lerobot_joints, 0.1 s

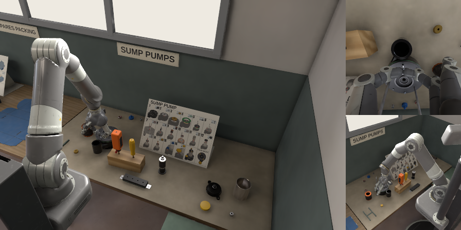R joints -24 34 -5 114 -5 34 -77, 537 164 101, 5 0 -100, 10 100 0, 1, tips 0 -15 158, 30 106 172, 0 10 161, -30 95 177. Torso joints 787. Base. Camera -296 -571 1029, 76 28 -59, 37 -93 4
{"j1.pos": -23.6, "j2.pos": 34.4, "j3.pos": -4.9, "j4.pos": 113.8, "j5.pos": -4.9, "j6.pos": 34.2, "j7.pos": -76.9, "grip.pos": 1, "thumb_x.pos": 0.0, "thumb_y.pos": -14.6, "thumb_z.pos": 158.4, "index_x.pos": 30.3, "index_y.pos": 106.2, "index_z.pos": 171.5, "middle_x.pos": 0.0, "middle_y.pos": 9.7, "middle_z.pos": 160.6, "ring_x.pos": -30.3, "ring_y.pos": 94.9, "ring_z.pos": 176.5, "t1.pos": 786.7, "forward.pos": 0.0, "left.pos": 0.0, "turn_left.pos": 0.0}

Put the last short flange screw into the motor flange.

{"j1.pos": -23.8, "j2.pos": 34.7, "j3.pos": -4.9, "j4.pos": 113.7, "j5.pos": -5.1, "j6.pos": 34.2, "j7.pos": -76.9, "grip.pos": 0, "thumb_x.pos": 0.0, "thumb_y.pos": -10.6, "thumb_z.pos": 156.4, "index_x.pos": 30.3, "index_y.pos": 107.6, "index_z.pos": 170.8, "middle_x.pos": 0.0, "middle_y.pos": 2.5, "middle_z.pos": 156.8, "ring_x.pos": -30.3, "ring_y.pos": 95.4, "ring_z.pos": 175.8, "t1.pos": 786.7, "forward.pos": 0.0, "left.pos": 0.0, "turn_left.pos": 0.0}
